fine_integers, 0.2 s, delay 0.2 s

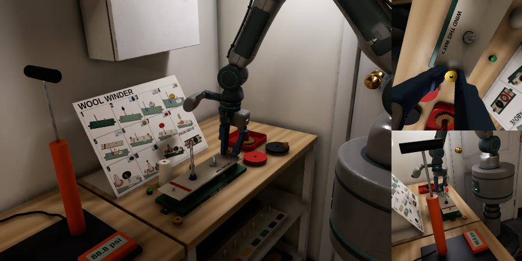R 483 139 63, 12 2 -99, 97 21 12, 23. Base. Camera -129 870 517, 66 -65 -37, -71 -70 -6
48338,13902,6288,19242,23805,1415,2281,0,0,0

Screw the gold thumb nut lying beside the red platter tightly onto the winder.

48149,13072,6366,26619,14547,909,1113,15,-2,0
